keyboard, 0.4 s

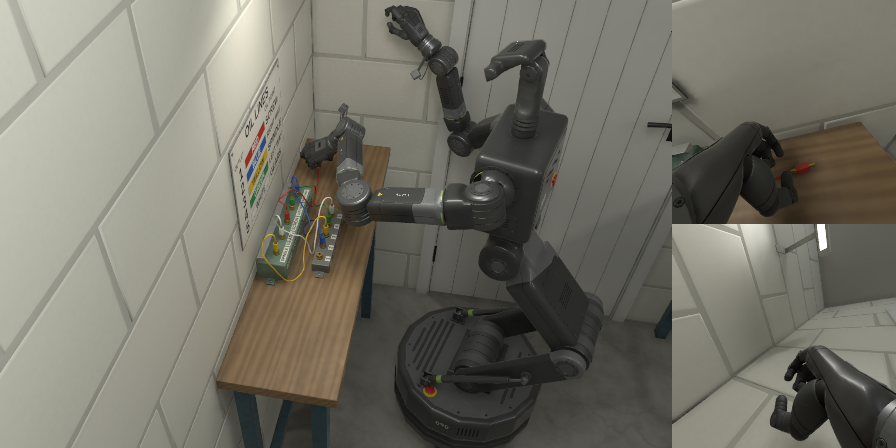R 155 866 1840, -72 2 69, -23 -95 -22, 12, tips 17 28 106, 17 66 108, 6 44 74, -10 40 66, -22 40 60. L -57 1256 1631, 3 92 38, 100 -3 0, 12, tips 17 -28 106, 18 -66 108, 6 -43 74, -10 -40 66, -22 -39 59. Base. Camera 1296, 0 69 73, 100 0 0

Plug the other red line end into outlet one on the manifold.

L> d4 f23 w17 e1
